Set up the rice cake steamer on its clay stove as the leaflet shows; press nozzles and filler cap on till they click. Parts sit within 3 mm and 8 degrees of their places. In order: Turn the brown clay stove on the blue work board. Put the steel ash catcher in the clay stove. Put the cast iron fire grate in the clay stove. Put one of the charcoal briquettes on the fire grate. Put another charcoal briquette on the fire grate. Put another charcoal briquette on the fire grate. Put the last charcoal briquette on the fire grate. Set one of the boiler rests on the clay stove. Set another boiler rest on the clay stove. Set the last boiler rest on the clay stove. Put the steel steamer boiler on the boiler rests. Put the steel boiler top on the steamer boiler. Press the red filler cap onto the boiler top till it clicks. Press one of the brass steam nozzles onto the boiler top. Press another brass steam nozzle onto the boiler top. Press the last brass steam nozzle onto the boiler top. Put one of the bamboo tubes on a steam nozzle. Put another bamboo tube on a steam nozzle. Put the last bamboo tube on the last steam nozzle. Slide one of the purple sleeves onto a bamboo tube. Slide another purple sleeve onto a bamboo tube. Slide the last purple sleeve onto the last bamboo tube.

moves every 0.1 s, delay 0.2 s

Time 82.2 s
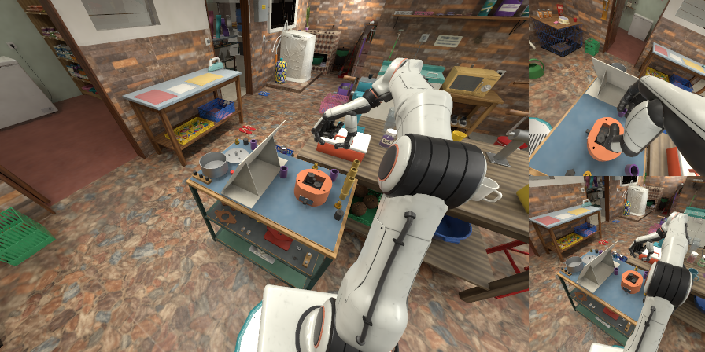C545 R564600392488596475413502550018t524538655i524595656m509561605r486558593l470555585e563547301

B499500491
B498500477
B498501461
B497501448
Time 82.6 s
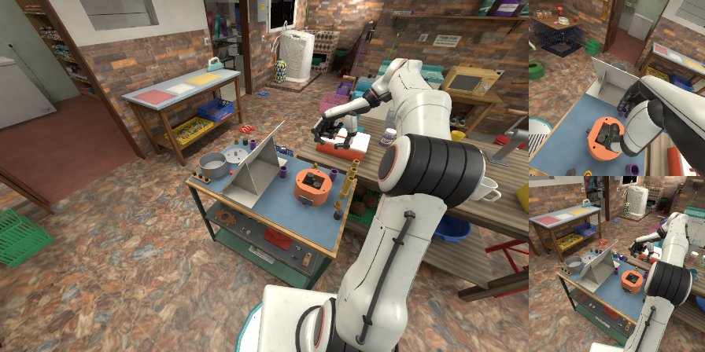C545 R564600392488596475413502550018t524538655i524595656m509561605r486558593l470555585e563547301

B496501439
B496501434
B496501433
B496501437
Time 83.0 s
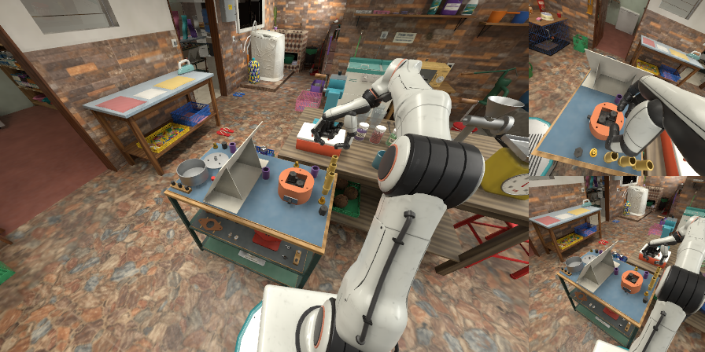C545 R564600392488596475413502550018t524538655i524595656m509561605r486558593l470555585e565547300

B496501447
R499499499 B497501459
B499500475
hold
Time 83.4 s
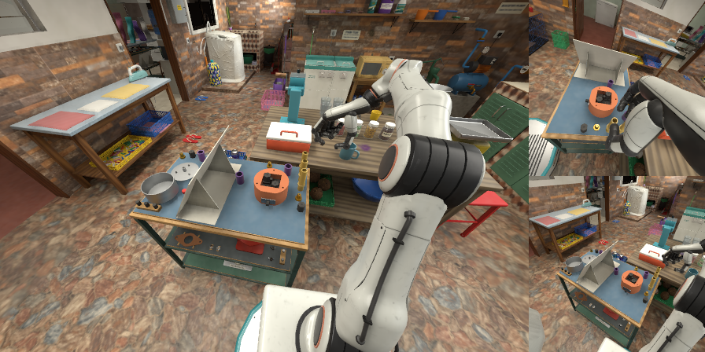C545 R564600392487596475413502550018t524538655i524595656m509561605r486558593l470555585e564548301

R499499499500500499500
R499499499
hold
hold
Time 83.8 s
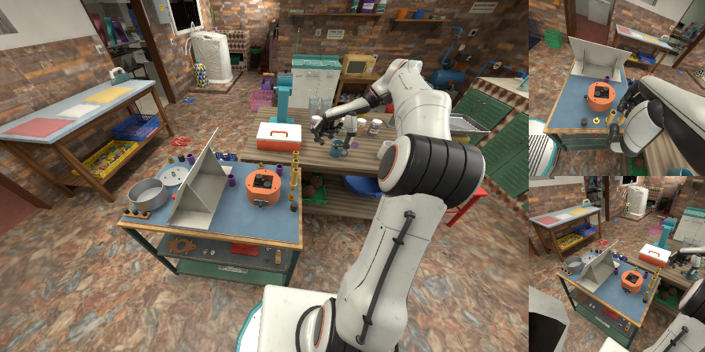C545 R564600392488596475413502550018t524538655i524595656m509561605r486558593l470555585e563547301

hold
B500503500
B500509500
B500517500
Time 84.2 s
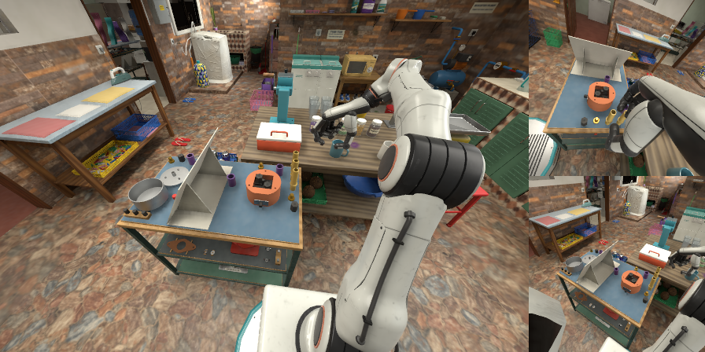C545 R564600392488596475413502550018t524538655i524595656m509561605r486558593l470555585e563547301

B499525500
B499533500
B499540500
B499547500
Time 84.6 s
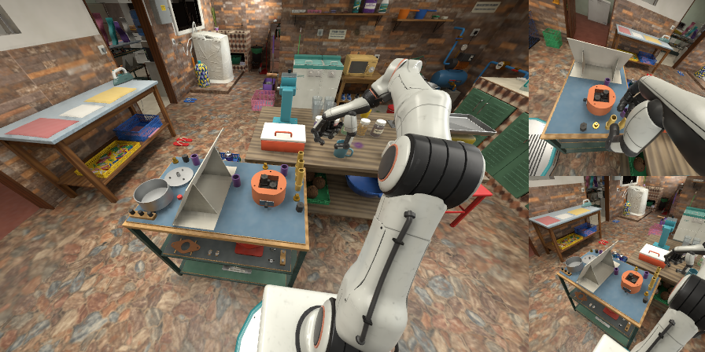C545 R563600392488596475413502550018t524538655i524595656m509561605r486558593l470555585e565547301

B499552501
B499558501
B499563500
B499566500
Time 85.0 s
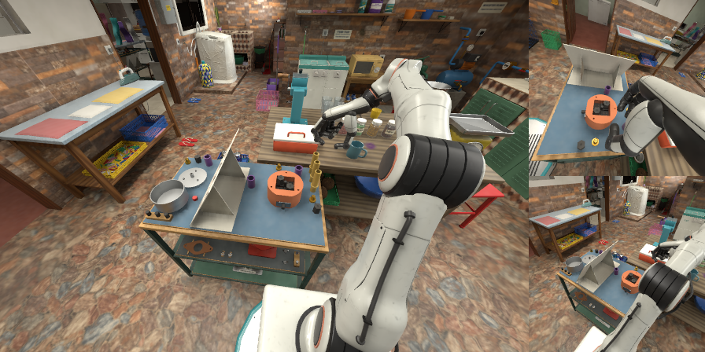C545 R564600392488596475413502550018t524538655i524595656m509561605r486558593l470555585e563547301

B498568501
B498570501
B498570500
B499570500
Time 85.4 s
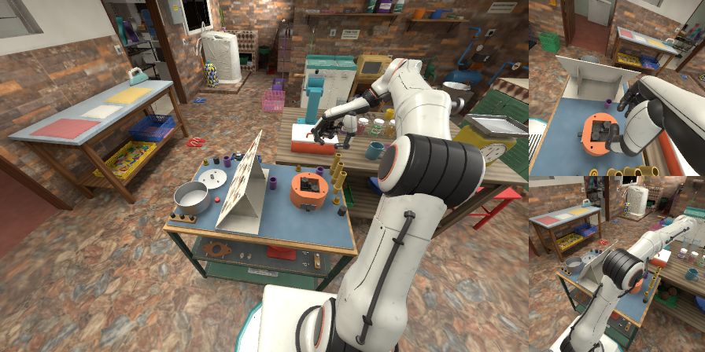C545 R564600392488596475413502550018t524538655i524595656m509561605r486558593l470555585e567547301

B499568501
B499566501
B498564500
B498560500
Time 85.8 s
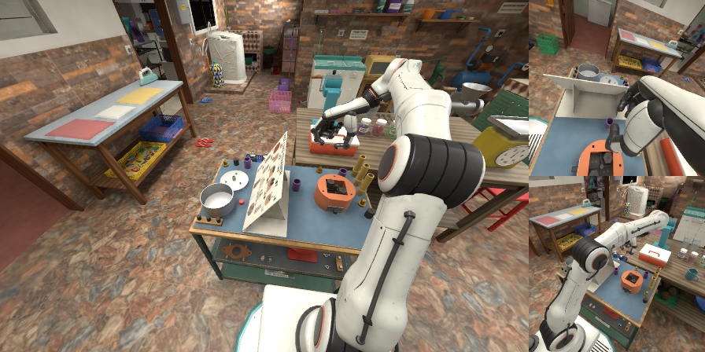C545 R564600392488596475413502550018t524538655i524595656m509561605r486558593l470555585e563547301

B499554500
B499548500
B499542501
B499536501
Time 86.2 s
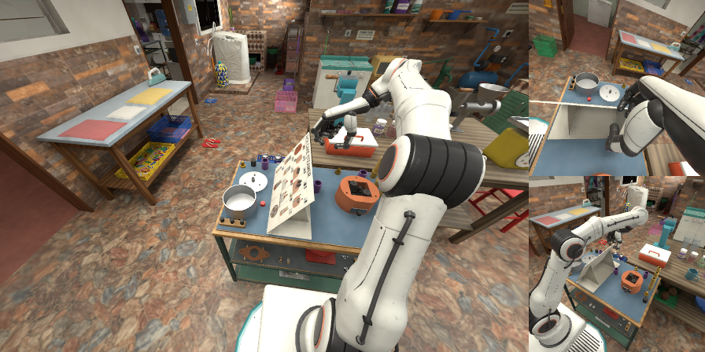C545 R564600392488596475413502550018t524538655i524595656m509561605r486558593l470555585e563547301

B500528500
B500520500
B500511500
hold
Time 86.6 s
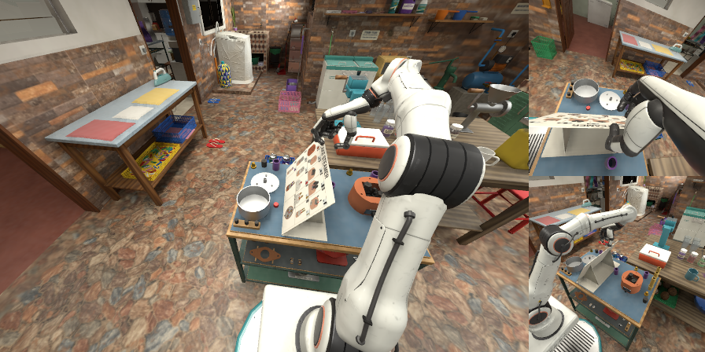C545 R564600392488596475413502550018t524538655i524595656m509561605r486558593l470555585e563547301

hold
hold
hold
R497491502500502500500t500499500i500501500
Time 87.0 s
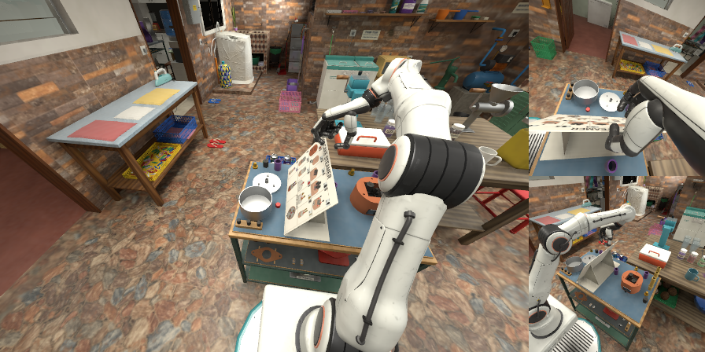C545 R564600392488596475413502550018t524538655i524595656m509561605r486558593l470555585e563547301

R493484506501505499500t499495500i499505500
R487487512502510499500
R481497517503515499500t500497500
R478507519503517498500
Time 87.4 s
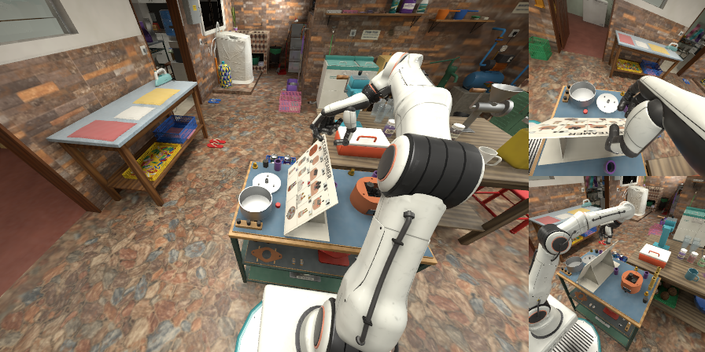C545 R560596397486596477419502559025t523534655i523599656m509561605r486558593l470555585e562547300

R477512520504518498500
R477516521505518498500
R477518521504518497500
R477519520504518497500
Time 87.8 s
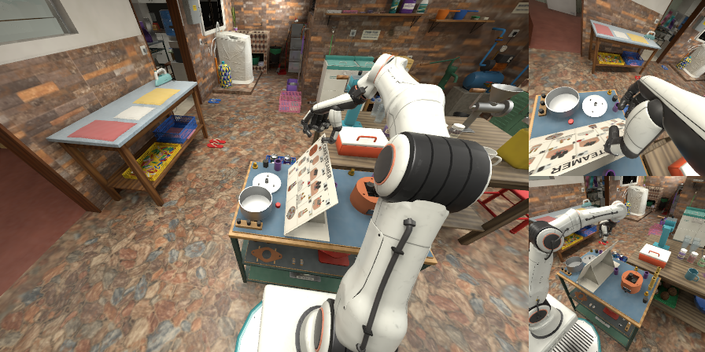C545 R551601405484597483435503576026t524534655i523600656m509561605r486558593l470555585e556543295

R477520520505518497500
R477521520505518497500
R477521521504518497500
R477521521504518497500
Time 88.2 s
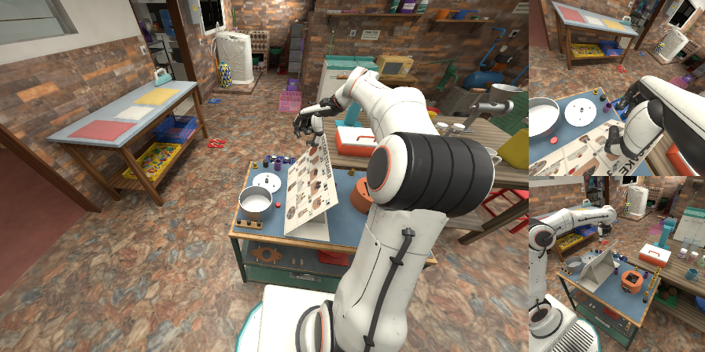C545 R541610415485598490458503591026t524534655i523600656m509561605r486558593l470555585e551541292

R476522521503518496500
R476521520503518496500
R476521521503518496500
R476521521503517496500
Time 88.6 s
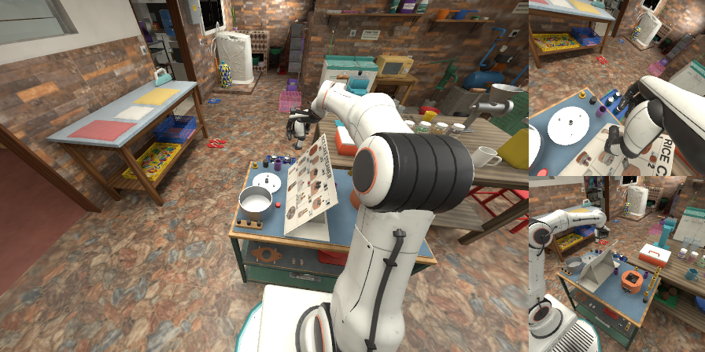C545 R531620425487599495484503599026t524534655i523600656m509561605r486558593l470555585e546541294

R476521521503517496500
R475522522502518496500
R475522522502517496500
R476524522502517496500
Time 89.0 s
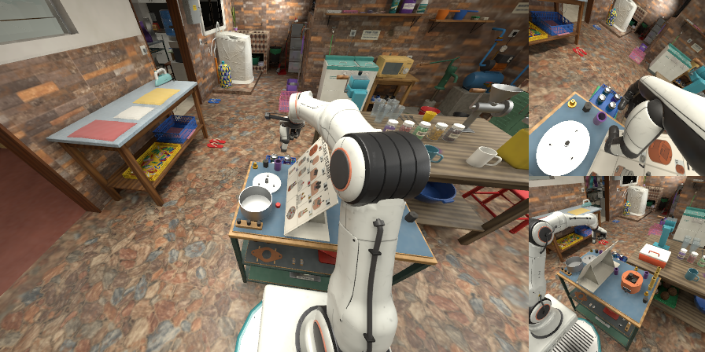C545 R521630435491600499511502599026t524534655i523600656m509561605r486558593l470555585e539545301

R477526522501517496500
R477528523500517496500
R476532523500518496500
R478536521500516496500
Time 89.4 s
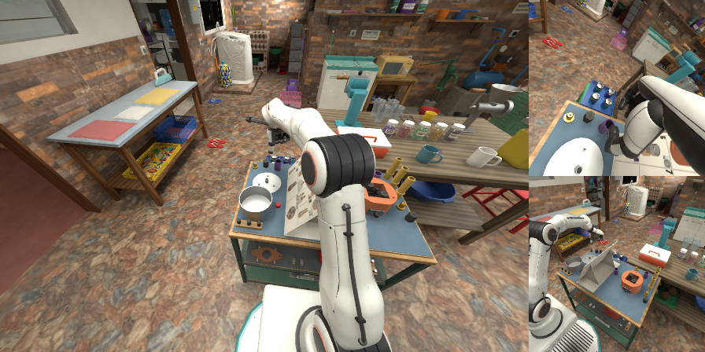C545 R511641445496600500537501593026t524534655i523600656m509561605r486558593l470555585e530556314

R481537517501514496500
R488533511501509498500
R494525505501504499500
R500512501
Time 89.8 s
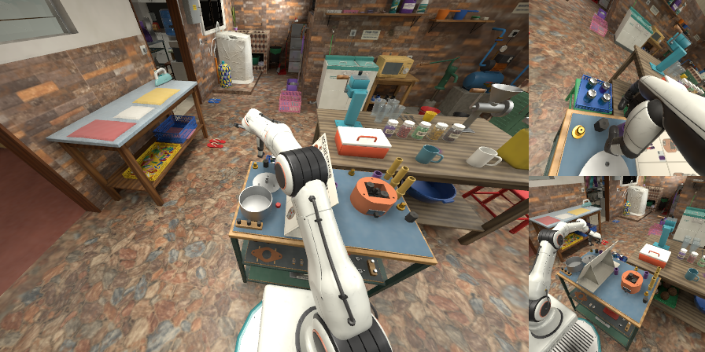C545 R503657453500600500555500583026t524534655i523600656m509561605r486558593l470555585e521572325

hold
R501499499500500500500
hold
hold
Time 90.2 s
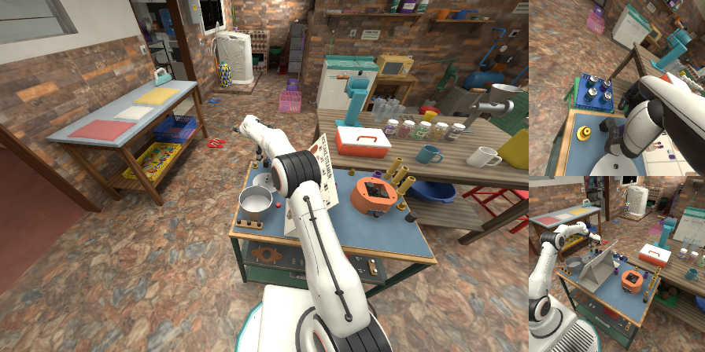C545 R503660453501600500556499583026t524534655i523600656m509561605r486558593l470555585e520574327

hold
hold
R501498499
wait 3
R502508498500496501500
R503518498500493501500
R504524499501494501500
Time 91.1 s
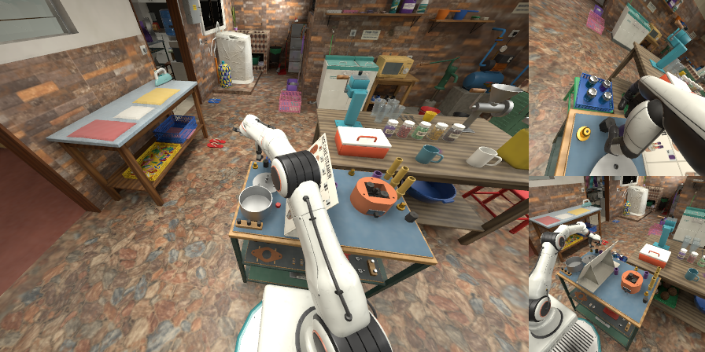C545 R503661453500600500554500584026t524534655i523600656m509561605r486558593l470555585e521574326

R502523499501497501500
R501514499
hold
R501498499
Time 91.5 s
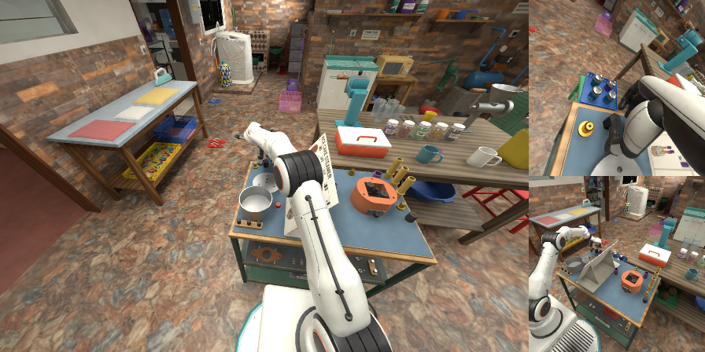C545 R504670453500600500549500587026t524534655i523600656m509561605r486558593l470555585e522575327

R501498499500499500500
R500499499
hold
hold
